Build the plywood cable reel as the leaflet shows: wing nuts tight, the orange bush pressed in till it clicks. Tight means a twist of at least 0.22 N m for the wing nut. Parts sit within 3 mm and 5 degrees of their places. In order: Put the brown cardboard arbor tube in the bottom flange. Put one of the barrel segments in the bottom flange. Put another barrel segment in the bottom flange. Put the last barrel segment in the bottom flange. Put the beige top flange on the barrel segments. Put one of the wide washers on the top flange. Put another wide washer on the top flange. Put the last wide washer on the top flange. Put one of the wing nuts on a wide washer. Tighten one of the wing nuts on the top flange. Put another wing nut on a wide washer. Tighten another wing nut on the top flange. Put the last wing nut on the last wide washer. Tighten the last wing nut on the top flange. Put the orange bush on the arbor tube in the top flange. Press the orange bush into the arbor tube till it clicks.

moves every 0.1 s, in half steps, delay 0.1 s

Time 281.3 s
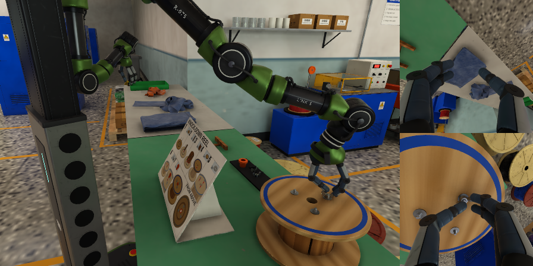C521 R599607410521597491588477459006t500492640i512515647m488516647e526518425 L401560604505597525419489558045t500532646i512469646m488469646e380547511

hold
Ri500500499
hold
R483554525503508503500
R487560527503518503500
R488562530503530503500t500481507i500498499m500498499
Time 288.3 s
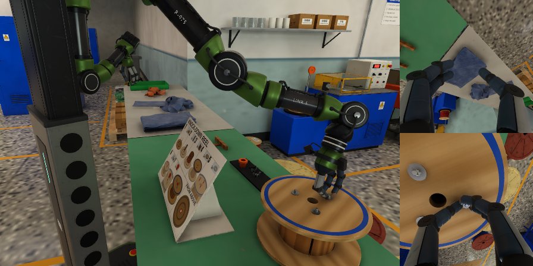C521 R598609411520597511584477550006t500485644i512499642m488517647e521523427 L402560604505597525419489558045t500532646i512469646m488469646e380547511

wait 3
Rt500506498i500499500m500492498
Rt500501500i500500501m500499500
Rt500499500i500502500m500501500
R498496499t500498500i500503500m500503500
Rt500497500i500504500m500504500
Rt500498499
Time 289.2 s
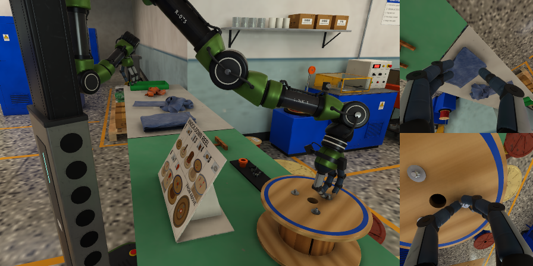C521 R599608411519597511585478548010t500483645i512500643m488519647e522522427 L402560604505597525419489558045t500532646i512469646m488469646e380547511

Ri500502500m500502499
Rm500499500
R496490501501498498500m500498500
R498476499501490498500m500498500
R498460499501482498500
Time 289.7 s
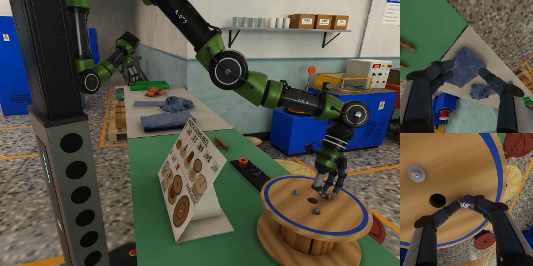C521 R599608411520597511585477548014t500480644i512503643m488521647e522523427 L402560605505597525419489558045t500532646i512469646m488469646e380547511

R498442499500474500500
R496436499500476500500t500500501i500509502
R496438499t500501501i500513503
R496452501500492500500t500500501i500513503m500499500
Ri500509502
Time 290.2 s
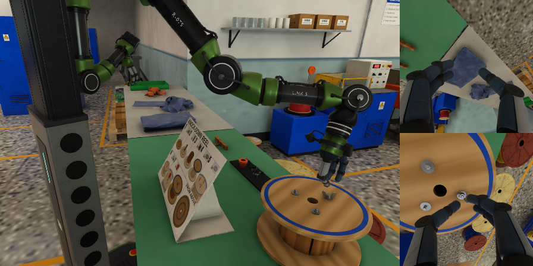C521 R599597411518597514577477559018t500481645i512511645m488520647e518526428 L402560605505597525419489558045t500532646i512469646m488469646e380547511

Rt500499501i500505501
R496494499i500503501
hold
hold
Ri500501500 B500501501
B503508510
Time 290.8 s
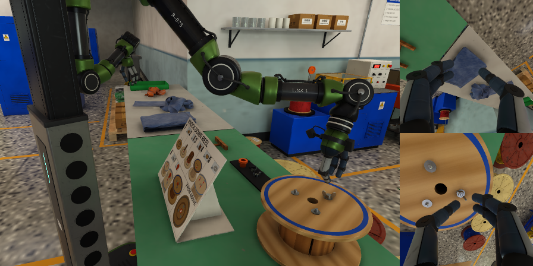C521 R599595411518597514576477560022t500480646i512518647m488519647e517526428 L402560604505597525419489558045t500532646i512469646m488469646e380547511

B507521527
B511534544
B514542555
B514545558
B513541554
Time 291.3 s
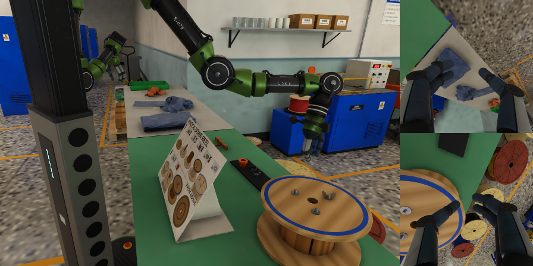C521 R597595453516597517567477570022t500480646i512519647m488519647e514527454 L375560617501597526412489546045t500532646i512469646m488469646e369547520

B510531542
R504502482 B506517524
hold
hold
hold
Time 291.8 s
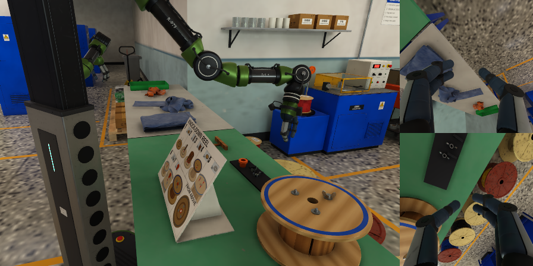C521 R591594484514597518559477577022t500480646i512519647m488519647e509526481 L353560624499597526407489536045t500532646i512469646m488469646e355547527

hold
hold
hold
hold
hold
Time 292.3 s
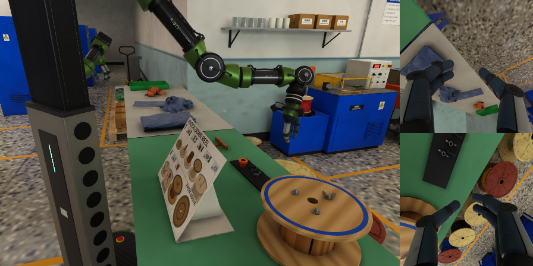C521 R592594484514597518559477577022t500480646i512519647m488519647e509527481 L354561624499597525407489536045t500532646i512469646m488469646e356547527

hold
hold
hold
hold
hold
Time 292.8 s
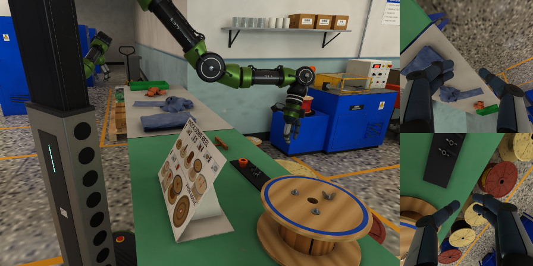C521 R593595483514597518560477577022t500480646i512519647m488519647e509526480 L355560623498597526407489536045t500532646i512469646m488469646e356547527

R484510512496486500500
R472528521491468500500
R453554540485442498500
R437574556479422497500
R424590572476406498500
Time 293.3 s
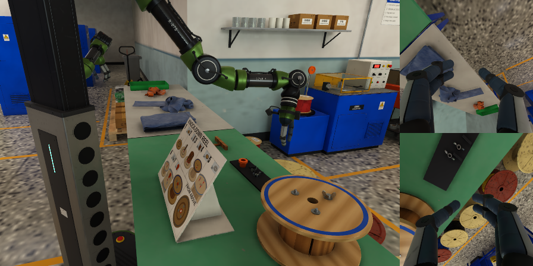C521 R587602489510598514537483591022t500480646i512519647m488519647e503531484 L355560623498597526407489536045t500532646i512469646m488469646e356547527

R415598579475396500500
R414602581476394503500
R417602575479396505500
R432596561484416505500
R450582541488438505500
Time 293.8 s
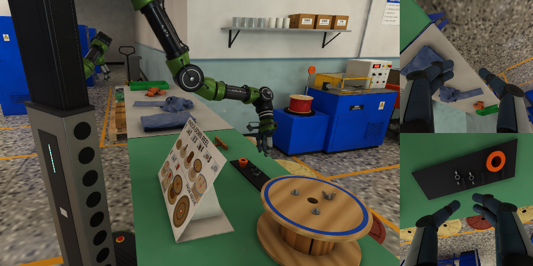C521 R572621503502600504474497597022t500480646i512519647m488519647e490537490 L354560624499597526407489536045t500532646i512469646m488469646e356547527

R471558523494464503500
R485534510
hold
hold
R498500499
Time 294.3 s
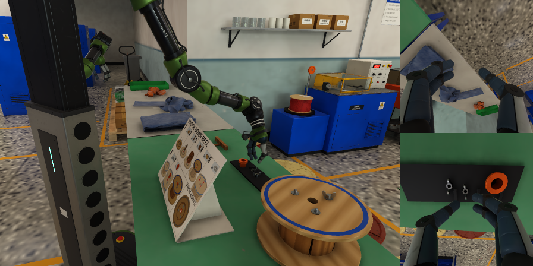C521 R567630507500600500454500589022t500480646i512519647m488519647e487538492 L354560624499597526407489536045t500532646i512469646m488469646e356547527

hold
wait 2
R500518496
R503540495
R503554495
R499556497
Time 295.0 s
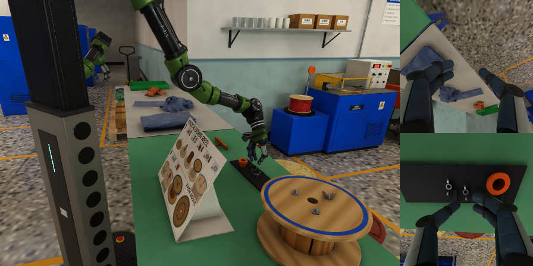C521 R567633507500600500454500589022t500480646i512519647m488519647e489537492 L354560624499597526407489536045t500532646i512469646m488469646e356547527

R498538499
R496520498
hold
hold
hold
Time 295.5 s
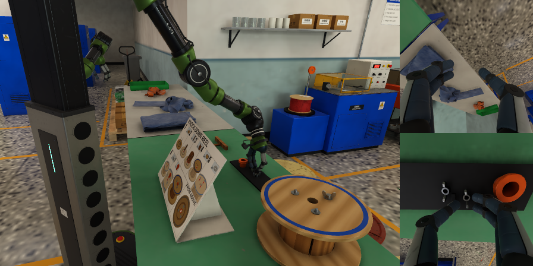C521 R568641506500600500454500589022t500480646i512519647m488519647e495533495 L355560624499597526407489536045t500532646i512469646m488469646e356547527

hold
Rt500505500i500495500m500494500
hold
Rt500506500i500495500m500494500
Rt500506500i500495500m500494500
